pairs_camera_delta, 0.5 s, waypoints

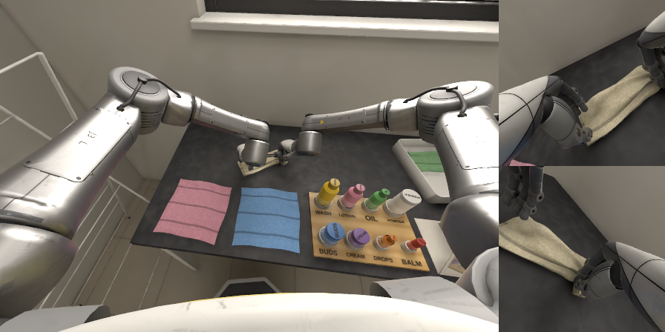R 158 -25 857, 1 61 79, -33 -74 58, 0, tips 19 53 131, 24 60 136, 6 62 136, -11 55 132. L -3 -10 807, -1 57 82, 32 78 -54, 32, tips 15 -27 134, 25 -74 135, 6 -77 135, -11 -76 131. Base. Head -4 52. Camera 693, 0 -61 -79

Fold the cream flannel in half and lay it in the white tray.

R: position x=+0 y=+1 z=+0 rotation rx=-0.1 ry=+0.0 rz=-0.1 thumb thumb_x=+2 thumb_y=+23 thumb_z=-12 index index_x=-2 index_y=-20 index_z=-10 middle middle_x=+0 middle_y=-11 middle_z=-6 ring ring_x=+0 ring_y=+0 ring_z=+0 | L: position x=+9 y=+18 z=-8 rotation rx=+0.1 ry=+0.0 rz=+0.3 grip=+2 thumb thumb_x=+0 thumb_y=+2 thumb_z=+0 index index_x=+0 index_y=-1 index_z=+0 middle middle_x=+0 middle_y=+0 middle_z=+0 ring ring_x=+0 ring_y=+0 ring_z=+0 | base forward=+0 left=+0 turn_left=+0.0
